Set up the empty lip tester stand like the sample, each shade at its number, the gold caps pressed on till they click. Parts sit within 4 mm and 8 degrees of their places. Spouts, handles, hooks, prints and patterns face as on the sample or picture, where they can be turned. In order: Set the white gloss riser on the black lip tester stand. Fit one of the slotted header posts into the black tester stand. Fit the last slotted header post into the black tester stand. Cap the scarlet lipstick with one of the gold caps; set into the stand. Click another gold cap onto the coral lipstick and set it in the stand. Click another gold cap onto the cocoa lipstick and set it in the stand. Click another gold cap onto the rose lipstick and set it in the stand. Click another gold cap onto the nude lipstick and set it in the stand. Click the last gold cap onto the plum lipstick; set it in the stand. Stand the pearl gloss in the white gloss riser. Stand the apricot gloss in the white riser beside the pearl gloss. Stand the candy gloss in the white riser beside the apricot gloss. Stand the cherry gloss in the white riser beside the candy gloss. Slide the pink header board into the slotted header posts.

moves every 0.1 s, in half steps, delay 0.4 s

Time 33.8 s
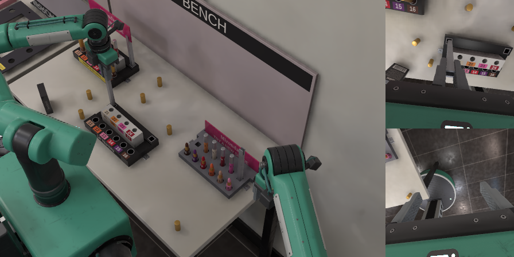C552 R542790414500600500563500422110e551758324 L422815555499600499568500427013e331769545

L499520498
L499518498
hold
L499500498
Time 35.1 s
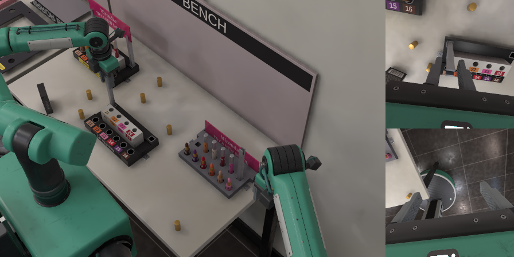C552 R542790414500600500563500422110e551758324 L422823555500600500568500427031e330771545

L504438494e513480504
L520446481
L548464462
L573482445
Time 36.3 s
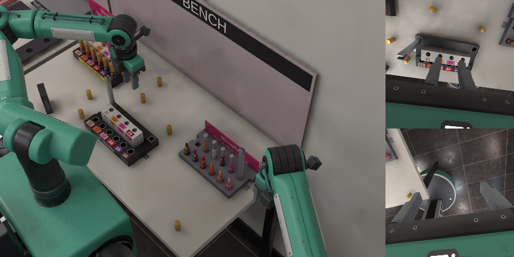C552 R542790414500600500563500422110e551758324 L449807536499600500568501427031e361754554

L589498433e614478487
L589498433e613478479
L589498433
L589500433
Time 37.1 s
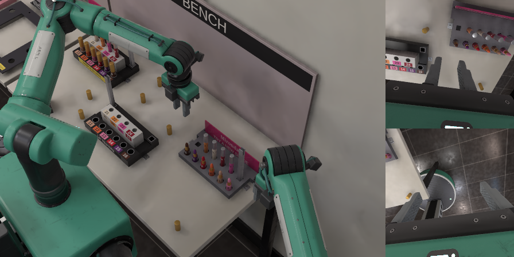C552 R542790414500600500563500422110e551758324 L486807510499600501568501427031e404744551

L588504435e594506442
L582506441e587510441
L570510447e573514445
L549524464e553522462
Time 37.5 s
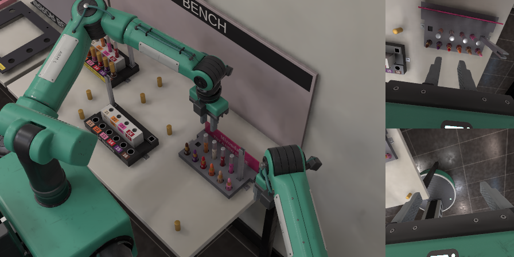C552 R542790414500600500563500422110e551757324 L508808494499600501568501427031e432742539

L522548482e531528482
L505558497
L496554502
L496536500
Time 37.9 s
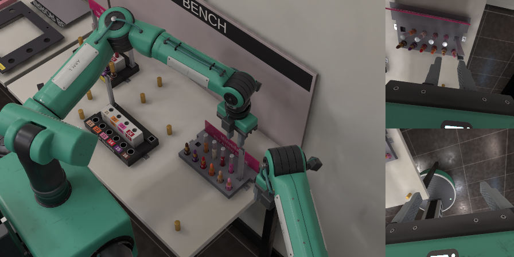C552 R542790414500600500563501422110e551758324 L525810481499600501568501427031e447745528

L497514499
L498502501500500500500
hold
hold
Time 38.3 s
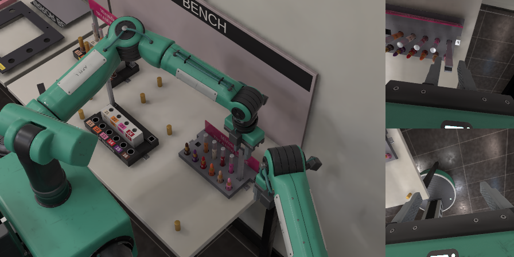C552 R542790414500600500563500422110e551758324 L527822480499600500568501427031e449750528

hold
hold
L495498503
hold
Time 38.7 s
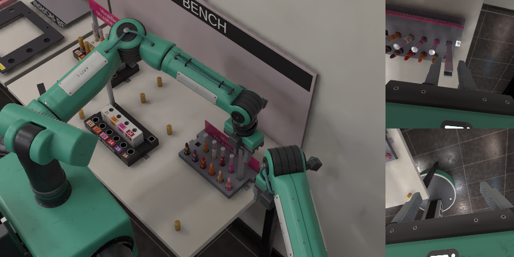C552 R542790414500600500563501422110e551758324 L527823480499600500568501427031e450751528

hold
hold
L497498499500500500469
hold
hold
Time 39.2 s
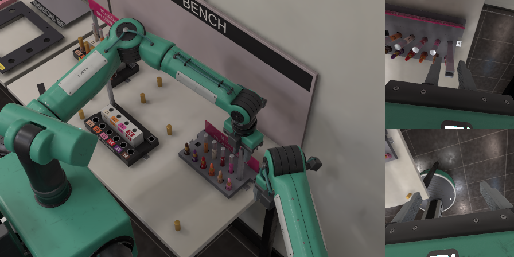C552 R542790414500600500563501422110e551758324 L527823481499600500568501427031e449751528

hold
L496492502
L496468502
L493440499
L479416495e482458500
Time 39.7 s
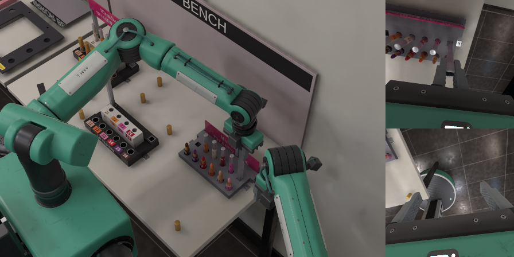C552 R542790414500600500563501422110e551758324 L527823481499600500568501427013e449751528

L461406493e470448506
L432416494e454450519
L411436497
L400458510
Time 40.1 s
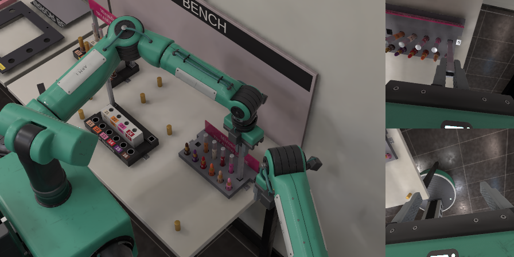C552 R542790414499600500563501422110e551758324 L526815481499600500568501427013e447745528

L396472525
L397486540e412494551
L402496554e404502550
L408502566e402512549
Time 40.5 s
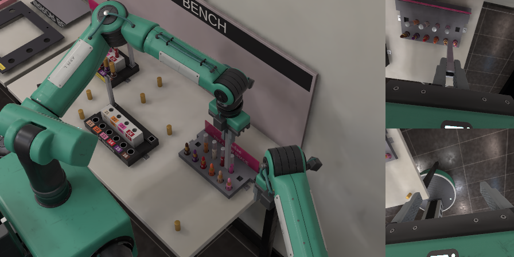C552 R542790414500600500563501422110e551758324 L511799480500600501568501427013e434736534

L412508573e400522546
L416508578e397524540
L419510579e396530534
L421510578e395530528
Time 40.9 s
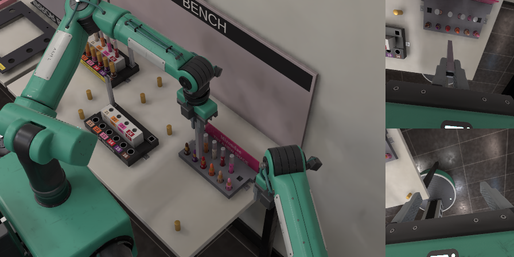C552 R542790414499600500563501422110e551758324 L491796489500600500568500427013e414736545

L420514576e394532522
L422516564
L431522550
L454540530
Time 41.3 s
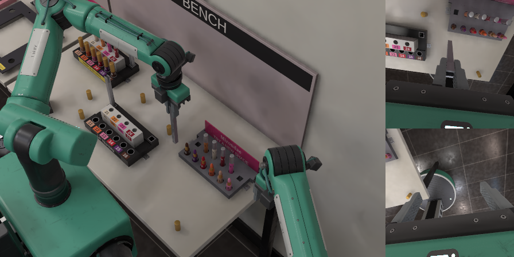C552 R542790414499600500563501422110e551758324 L473798505500600500568500427013e391742553

L479554513
L495556503
L498546501
L497526499
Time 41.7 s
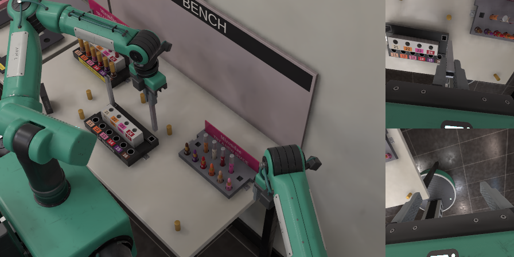C552 R541790414500600500563501422110e551758324 L458803518500600500568500427013e373750555

L498508496
hold
hold
hold
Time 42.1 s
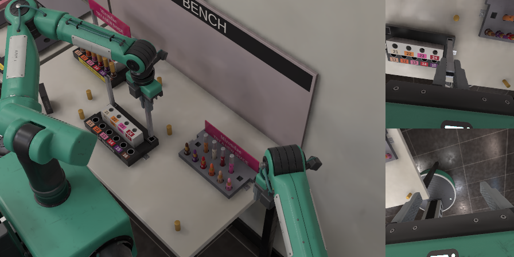C552 R542790414500600500563501422110e551758324 L457814519499600500568501427013e372754556

hold
hold
L499498498
hold
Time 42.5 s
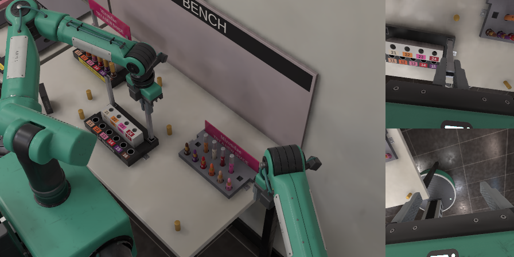C552 R542790414500600500563500422110e551758324 L457815519499600500568501427013e373754556

L499498498
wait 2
L499502498
L498506496
L496512497e504500500
L497516499e503500501
L497518499
L499520498
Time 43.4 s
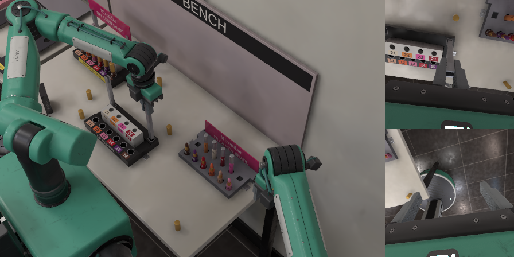C552 R542790414500600500563500422110e551758324 L457815519499600500568501427013e373754556

L499520498
L499518498
L497510499
hold
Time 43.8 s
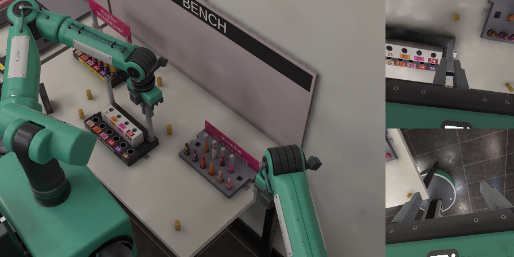C552 R542790414500600500563500422110e551757324 L457820518499600500568501427013e374755557

L499498498
hold
L499498498500500500515
hold
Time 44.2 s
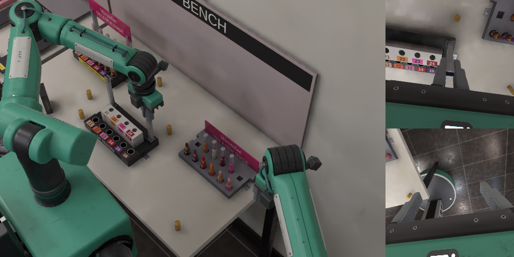C552 R542790414500600500563500422110e551757324 L457823518499600500568501427013e374756557

hold
hold
L497496499
L497476499
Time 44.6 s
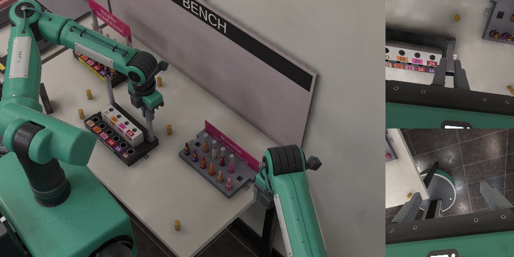C552 R542790414500600500563500422110e551757324 L457823518499600500568501427028e374756557

L500452500
L499432503
L496428509e490474494
L490456534e475486495
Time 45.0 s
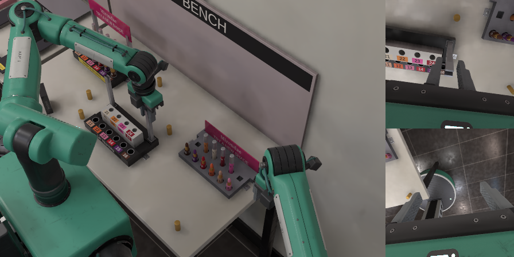C552 R542790414500600500563500422110e551758324 L457821518499600500568501427028e374756557

L484494562
L481530583
L480552593
L477564592
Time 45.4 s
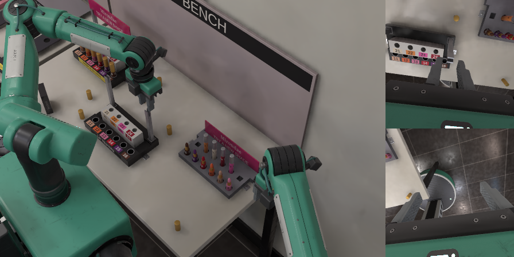C552 R542790414500600500563501422110e551758324 L456808522499600500568501427028e370751555

L478568589
L479570587e479526499
L481570583e487522500
L481572579e494522501
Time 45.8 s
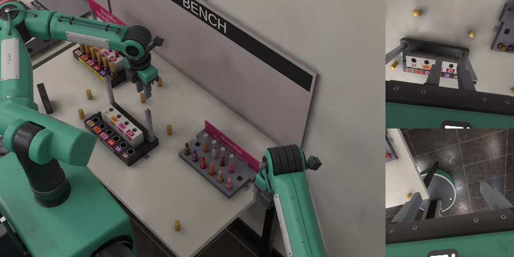C552 R542790414500600500563500422110e551758324 L452818541499600500568500427028e361759555

L483574569
L488564547
L492552524
L497528508
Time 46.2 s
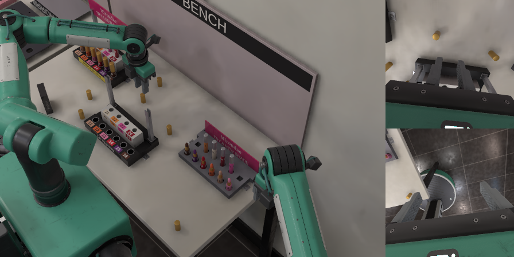C552 R542790414500600500563500422110e551758324 L448834559499600499568500427028e357765555

hold
hold
hold
hold
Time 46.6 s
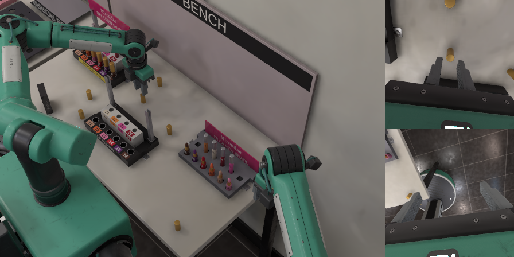C552 R542790414500600500563500422110e551758324 L447845566499600499568500427028e358768556

hold
L499518498
L501536497
L501540497
L501532497
L499518498
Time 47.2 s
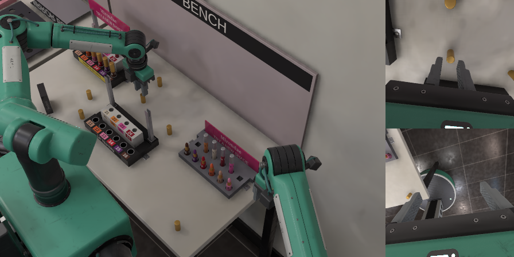C552 R542790414500600500563500422110e551758324 L447845566499600500568500427028e358769556

hold
hold
hold
L499498498500500500472
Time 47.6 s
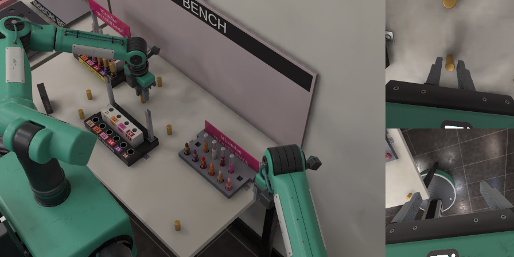C552 R542790414500600500563500422110e551758324 L447853566499600500568500427028e359771556

hold
hold
hold
L502488495
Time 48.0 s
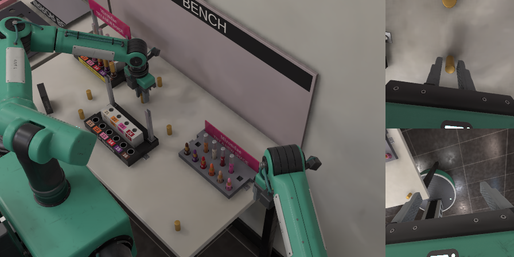C552 R542790414500600500563500422110e551758324 L447854566499600500568500427024e359771556

L504470491e504488500
L518458473e514478502
L537458445
L552462425
L556466416
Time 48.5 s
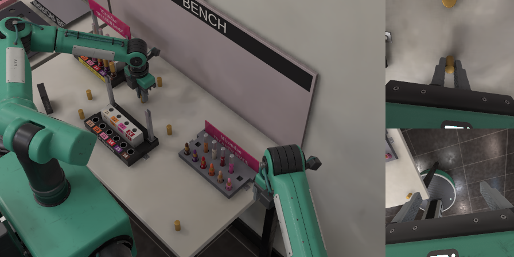C552 R542790414500600500563500422110e551758324 L447852565499600500568500427016e359770556

L558470415
L558470415e570482505
L559472412e575478503
L559472412e578478499
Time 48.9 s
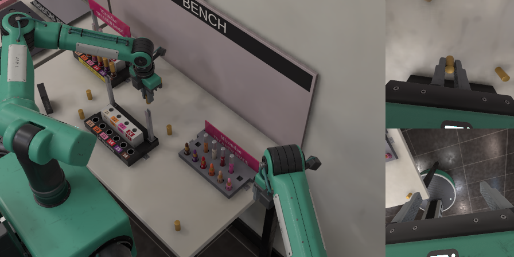C552 R542790414500600500563500422110e551758324 L456844553499600500568501427016e368766557

L559474412e582480495
L560474414e585480491
L559476412
L559478412
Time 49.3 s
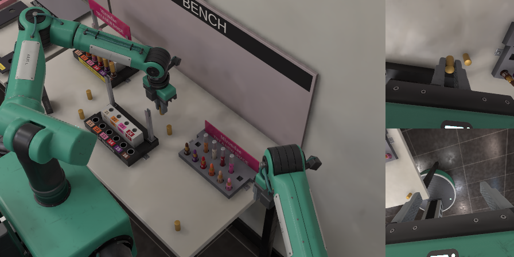C552 R542790414500600500563500422110e551757324 L467839537499600500568501427016e380763558

L557480413
L557482413e591488472
L557486418e588486467
L551494423e581492466
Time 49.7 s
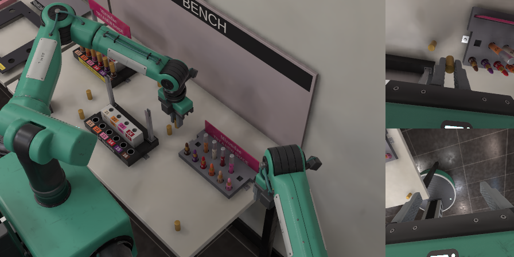C552 R542790414500600500563500422110e551758324 L482833517499600500568501427016e403758555

L537508441
L520522468
L507524487
hold
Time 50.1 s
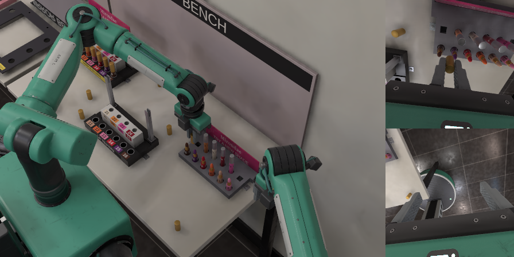C552 R542790414500600500563500422110e551758324 L494830499499600501568501427016e422755548

L498502501
hold
hold
hold
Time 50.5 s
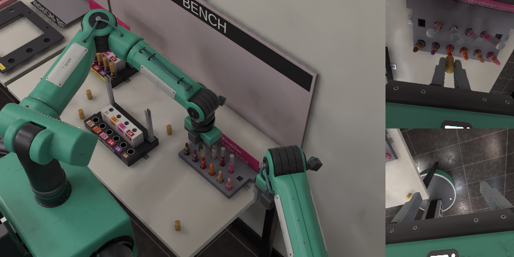C552 R542790414500600500563501422110e551758324 L499834492499600500568501427016e427758546

hold
L495498503
hold
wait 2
L497516499
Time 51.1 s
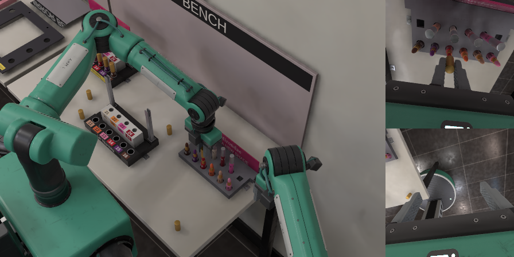C552 R542790414500600500563501422110e551758323 L499834493499600500568501427016e427758546

L499532498
L497532499
L497522499
L497518499
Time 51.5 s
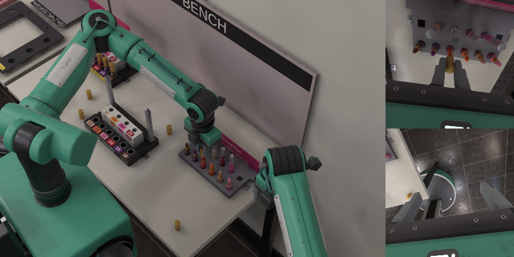C552 R542790414500600500563501422110e551758323 L499834493499600500568501427016e427758546

L497518499
L497518499
L498518501e505504497
L496522502e505506497
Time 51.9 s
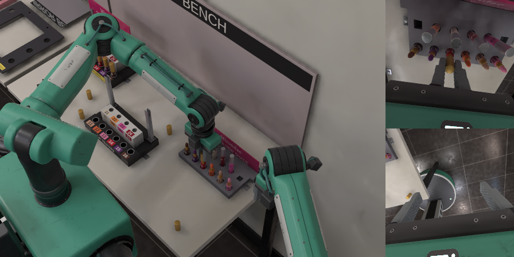C552 R542790414500600500563501422110e551758324 L499841493499600500568501427016e428762546

L496528502
L496530502
hold
hold
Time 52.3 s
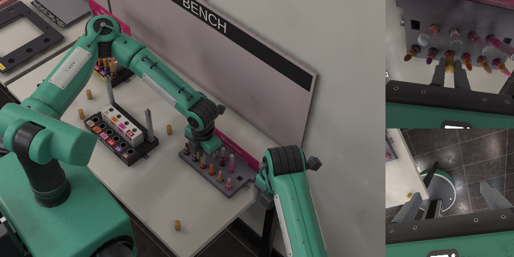C552 R541790414500600500563501422110e551758324 L499843492499600500568501427016e428762546

hold
L496504500
L496478500
L489456496
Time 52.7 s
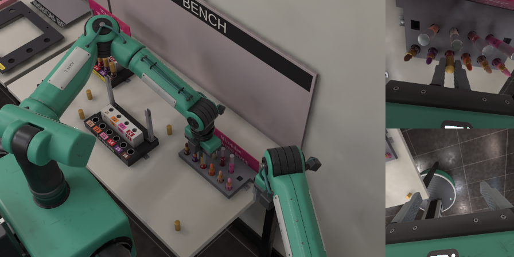C552 R541790414500600500563501422110e551758324 L499843492499600500568501427016e428762546

L476444492
L446458482
L419476478e457480517
L402488482e445482521
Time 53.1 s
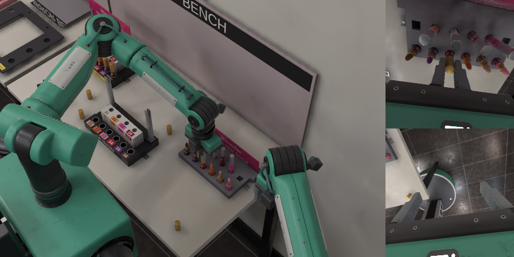C552 R542790414499600500563501422110e551758324 L498839492499600500568501427016e427760546

L395490492
L394492506
L394492520
L398494533
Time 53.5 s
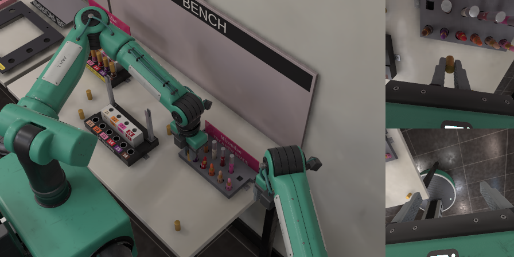C552 R542790414500600500563501422110e551758324 L483833489500600501568501427016e418755550

L403496547e380506520
L408498557
L412498565
L416500569
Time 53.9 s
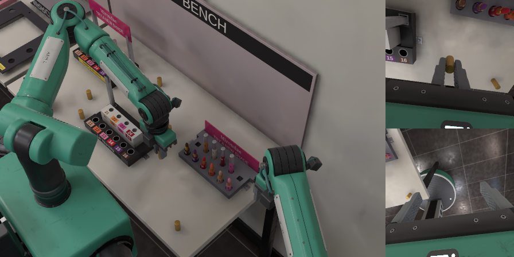C552 R542790414499600500563501422110e551758324 L461831492500600500568500427016e398756556

L420500572
L426504571
L434508565
L454516546
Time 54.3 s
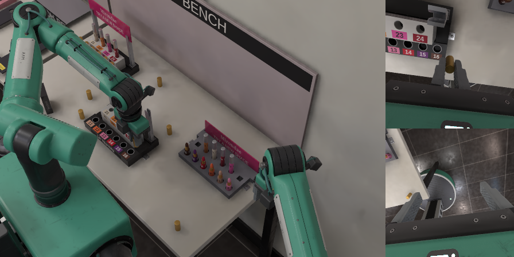C552 R542790414500600500563501422110e551758324 L442831505500600500568500427016e367760557

L472522525
L487516511
hold
hold
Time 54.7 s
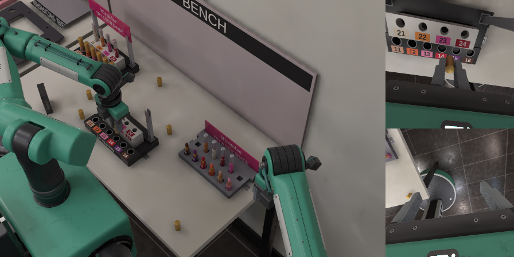C552 R541790414500600500563500422110e551758324 L429833518500600500568500427016e344767551

hold
hold
hold
L503498496e506490504
hold
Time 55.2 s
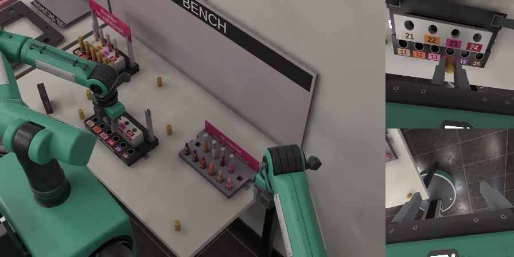C552 R542790414500600500563500422110e551758324 L428835520499600500568501427016e342769550

hold
hold
L518488482
L540480464
L566478449
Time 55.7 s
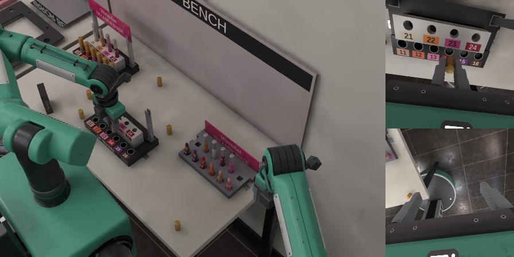C552 R542790414500600500563500422110e551758324 L428835519499600500568501427016e342767551

L583484443e631464528
L594488446e638460520
Re500498500 L597490453499500498500
L601490460
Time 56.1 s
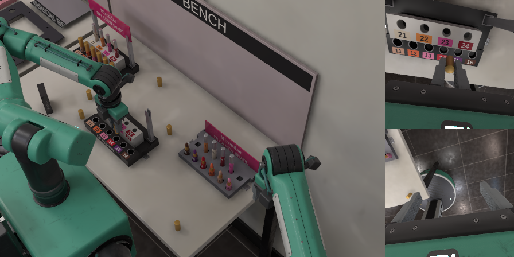C552 R541790414500600500563500422110e551758324 L434833515499600500568501427016e355763555

L602492467
L602494471
L604496475
L604496475
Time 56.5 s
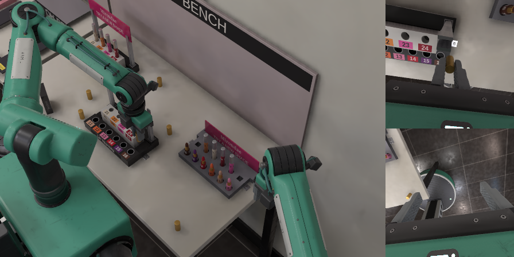C552 R542790414500600500563500422110e551757324 L454831504499600500568501427016e385756557

L601498474e597498471
L594502473e589500469
L584506476e581502466
L556516483e555512477
